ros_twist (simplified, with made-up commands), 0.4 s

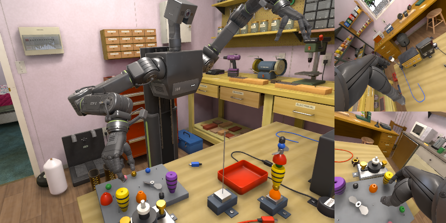R 405 -539 91, 26 16 -95, 50 -87 -1, 25, tips 13 13 104, 13 65 105, 5 36 62, -8 34 56, -18 33 50. L 553 133 426, 0 0 -100, -100 0 0, 81, tips 13 10 103, 18 -89 104, 3 -90 105, -11 -90 102, -24 -88 86. Base. Camera 852 -763 419, -72 62 -31, 66 75 -5

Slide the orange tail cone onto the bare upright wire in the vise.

right_twist: {linear: {x: 0.038, y: 0.008, z: 0.001}, angular: {x: -0.02, y: 0.05, z: -0.36}}
right_gripper: {position: 0.025}
right_thumb: {thumb_x: 0.000, thumb_y: 0.000, thumb_z: 0.000}
right_index: {index_x: 0.000, index_y: 0.000, index_z: 0.000}
right_middle: {middle_x: 0.000, middle_y: 0.000, middle_z: 0.000}
right_ring: {ring_x: 0.000, ring_y: 0.000, ring_z: 0.000}
right_little: {little_x: 0.000, little_y: 0.000, little_z: 0.000}
left_twist: {linear: {x: 0.000, y: 0.000, z: 0.000}, angular: {x: 0.00, y: 0.00, z: 0.00}}
left_gripper: {position: 0.081}
left_thumb: {thumb_x: 0.000, thumb_y: 0.000, thumb_z: 0.000}
left_index: {index_x: 0.000, index_y: 0.000, index_z: 0.000}
left_middle: {middle_x: 0.000, middle_y: 0.000, middle_z: 0.000}
left_ring: {ring_x: 0.000, ring_y: 0.000, ring_z: 0.000}
left_little: {little_x: 0.000, little_y: 0.000, little_z: 0.000}
cmd_vel: {linear: {x: 0.000, y: 0.000}, angular: {z: 0.000}}
